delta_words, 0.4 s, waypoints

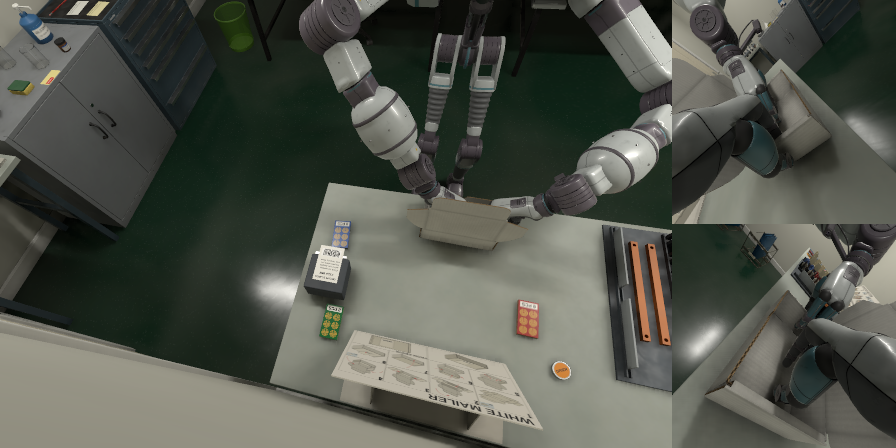R 234 1070 540, -6 97 -23, 96 -1 -27, 20, tips 20 31 153, 22 89 154, 9 54 91. L 375 1054 510, -14 98 -16, 96 9 -26, 2, tips 22 -41 153, 25 -66 152, 8 -62 83. Base. Camera 1094, -10 88 47, 99 12 0

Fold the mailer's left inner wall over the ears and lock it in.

R left 3 down 15 away 1 tipaway 1 tipleft 1 open 4t502496501i500501501m500500500 L left 1 down 22 near 2 tipaway 1 tipleft 2 close 2t502479493i502510496m500503500 B500500500
